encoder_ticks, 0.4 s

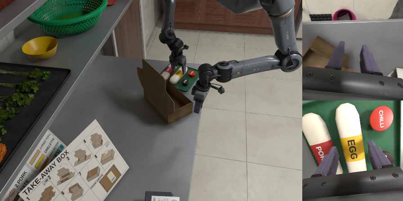R joints 15 47 -76 97 -55 -48 88, 164 -263 61, -16 -11 -98, -55 83 0, 65. L joints -25 13 -16 115 -5 -80 -22, 291 191 163, 14 2 -99, 72 68 11, 36. Torso joints 739. Base. Camera 863 1068 1155, -26 -70 -67, -92 39 -5
2224,2585,1188,3153,1419,1499,3050,65,1761,2197,1864,3357,1994,1137,1801,36,739,0,0,2048

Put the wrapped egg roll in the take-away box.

2222,2553,1158,3070,1502,1523,2979,65,1761,2196,1865,3358,1994,1137,1801,36,739,0,0,2048
